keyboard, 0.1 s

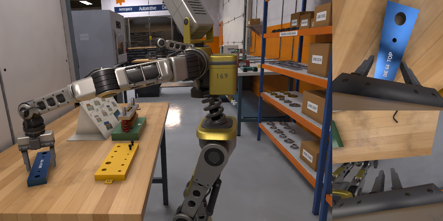R -35 200 1599, 0 100 0, -7 0 100, 18. L -473 406 845, 0 100 0, 95 0 32, 74. Base. Camera 1283, -1 25 97, 100 4 0

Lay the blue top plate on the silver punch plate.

-
